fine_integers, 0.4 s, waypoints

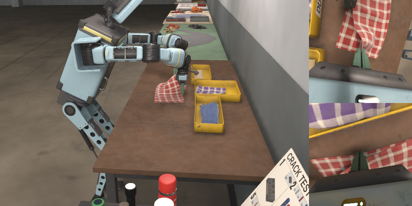R 561 -23 14, 0 0 -100, -2 -100 0, 2. L 504 132 81, -17 -39 -90, -98 2 18, 2. Base. Camera 617 -1960 701, -11 92 -37, 99 12 -1
56133,-2335,1355,-31382,238,50,244,50420,13249,8069,19427,-19063,2189,191,0,0,0

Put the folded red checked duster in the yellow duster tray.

56141,-2428,953,-31403,227,69,292,53462,13171,5897,19171,-19664,1242,19,8,16,0
